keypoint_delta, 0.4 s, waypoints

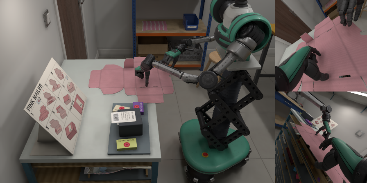R 201 877 1481, -36 87 -33, -64 -49 -59, 51, tips 15 13 124, 24 79 125, 6 81 125, -10 40 66, -21 39 60. L 41 884 1344, -1 100 0, 31 0 -95, 51, tips 15 -2 124, 15 -91 125, 6 -44 73, -10 -40 65, -21 -39 59. Base. Camera 901, 0 58 81, 100 0 0

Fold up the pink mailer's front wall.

R464506498499499498504504503t500500500i500500500m500499500r500501500l500500501 L499522501506497487503503495t500502500i501498500m500500500r500500500l500500500 B500500500
